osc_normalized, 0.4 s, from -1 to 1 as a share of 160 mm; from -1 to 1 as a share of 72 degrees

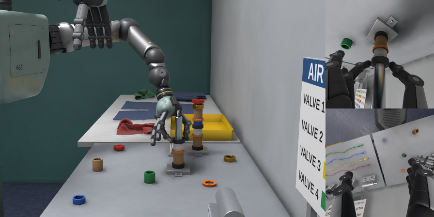R 433 -219 437, 0 0 -100, 0 100 0, 126, tips 0 -75 145, 23 74 147, 0 74 147, -23 74 147. L 588 142 118, 37 -43 -82, 76 65 0, 40, tips 0 30 145, 23 -85 141, 0 -28 146, -23 -85 141. Base. Camera 800 -1115 445, -20 96 -18, 98 21 0

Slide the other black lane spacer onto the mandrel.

[0.000, 0.000, 0.000, 0.000, 0.000, 0.000, -1.00, 0.000, 0.000, 0.000, 0.000, 0.000, 0.000, 0.000, 0.000, 0.000, 0.000, 0.000, 0.000, -0.258, 0.127, 0.056, 0.000, 0.001, -0.010, 0.27, 0.000, 0.020, 0.000, 0.000, -0.007, 0.002, 0.000, -0.021, 0.000, 0.000, -0.008, -0.004, 0.000, 0.000, 0.000]
